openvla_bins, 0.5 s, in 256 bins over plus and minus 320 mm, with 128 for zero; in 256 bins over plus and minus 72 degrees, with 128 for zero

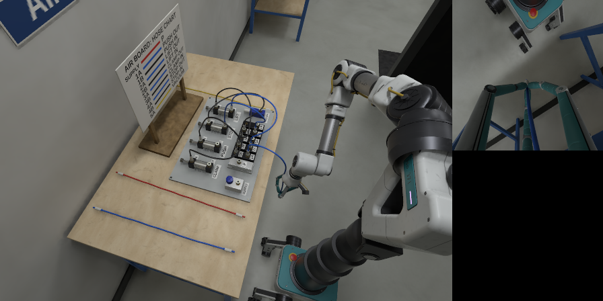R 260 203 1230, -13 53 84, -99 -1 -15, 4, tips 0 -8 200, 7 3 200, -8 5 200. Base. Camera 1841, -1 -56 -83

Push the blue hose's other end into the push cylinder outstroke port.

134 82 97 109 139 103 0 128 128 128 128 128 128 128 128 128 128 128 128
